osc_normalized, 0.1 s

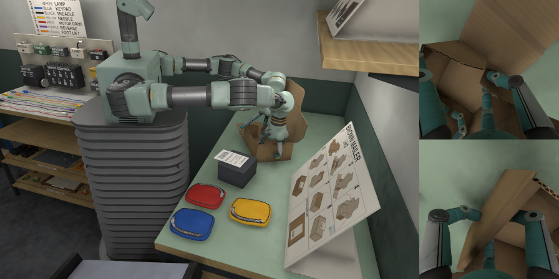R 585 -60 28, 0 3 -100, -14 99 3, 20, tips 0 -22 130, 13 8 129, -13 8 129. L 574 121 46, -14 -3 -99, 26 96 -6, 69, tips 0 3 145, 99 -57 126, -5 -9 146. Base. Camera 304 -1028 645, 1 87 -49, 100 -1 1

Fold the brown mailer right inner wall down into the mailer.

[0.000, 0.000, 0.000, 0.000, 0.000, 0.000, 0.66, 0.000, -0.002, 0.007, 0.011, 0.001, 0.003, 0.000, 0.000, 0.000, 0.000, 0.000, 0.000, 0.000, 0.000, 0.000, 0.24, 0.000, 0.000, 0.000, 0.000, 0.000, 0.000, 0.000, 0.000, 0.000, 0.000, 0.000, 0.000]
